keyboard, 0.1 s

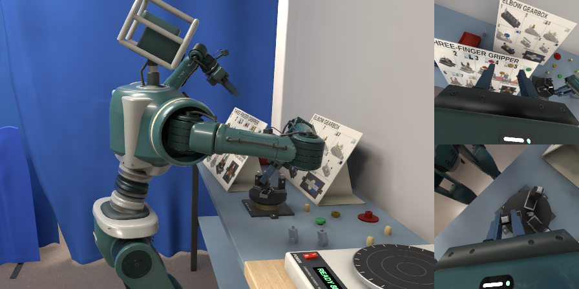R 173 456 1434, -47 86 18, 35 0 93, 19. L 72 209 1774, 69 70 18, 26 -1 -97, 50. Base. Camera 580, 1 23 97, 100 -3 0

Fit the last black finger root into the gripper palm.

R> f4 x19
